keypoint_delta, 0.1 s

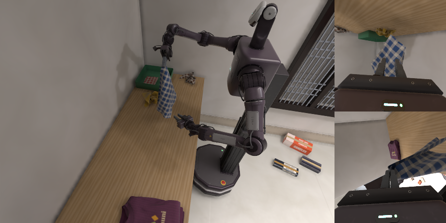R -10 588 1014, -13 49 -86, 23 86 45, 3. L 92 912 869, -53 26 81, -84 0 -55, 25. Base. Camera 1145, 2 70 71, 100 -2 0

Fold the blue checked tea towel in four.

R499500499503504502501496498 L500500500 B500500500
